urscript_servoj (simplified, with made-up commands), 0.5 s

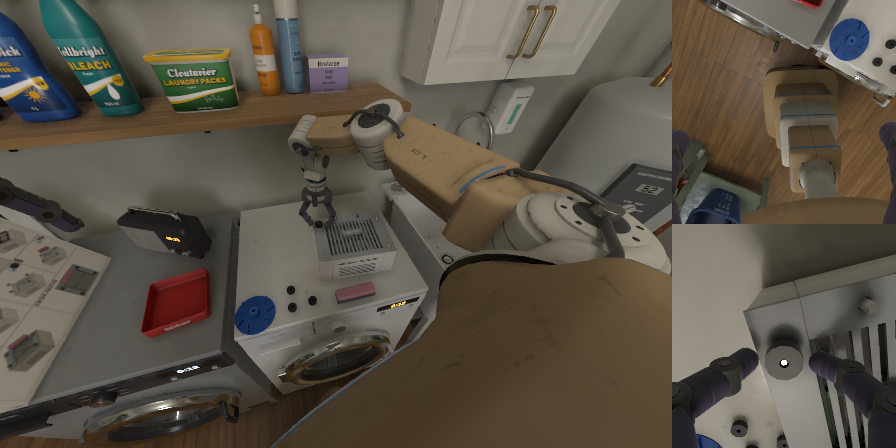R joints 92 28 -121 45 -69 22 -108, 498 -401 127, 0 1 -100, -77 -63 -1, 34, tips 0 -26 146, 0 25 147. L joints 156 -10 -146 73 -32 79 -87, 398 95 486, 0 0 -100, 0 -100 0, 126, tips 0 75 146, 0 -74 147. Torso joints 625. Base. Head -45 44. Camera 75 -60 648, 51 -51 -70, -71 -71 0
right: servoj([1.6135, 0.4810, -2.1085, 0.7848, -1.2025, 0.3881, -1.8898])
right: rq_move(185)
right: set_thumb([0.000, -0.026, 0.146])
right: set_index([0.000, 0.025, 0.147])
left: servoj([2.7235, -0.1746, -2.5542, 1.2820, -0.5556, 1.3867, -1.5158])
left: rq_move(0)
left: set_thumb([0.000, 0.075, 0.146])
left: set_index([0.000, -0.074, 0.147])
set_torso([0.625])
set_base([0.000, 0.000, 0.0000])
set_head([-0.7841, 0.7687])

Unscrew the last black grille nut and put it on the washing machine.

right: servoj([1.5702, 0.4668, -1.9809, 0.6906, -1.2919, 0.3124, -0.8293])
right: rq_move(186)
right: set_thumb([0.000, -0.025, 0.146])
right: set_index([0.000, 0.025, 0.146])
left: servoj([2.7253, -0.1760, -2.5561, 1.2781, -0.5553, 1.3917, -1.5169])
set_torso([0.624])
set_base([0.000, 0.000, -0.0002])
